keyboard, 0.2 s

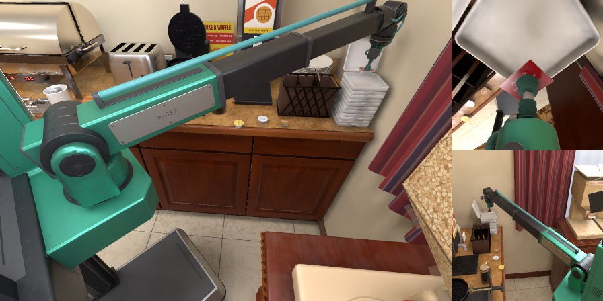R 559 360 857, 1 100 0, 81 -1 -59, 0. Camera 1474, 0 68 73, 100 0 0

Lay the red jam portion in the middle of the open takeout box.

> d14 f18 w9
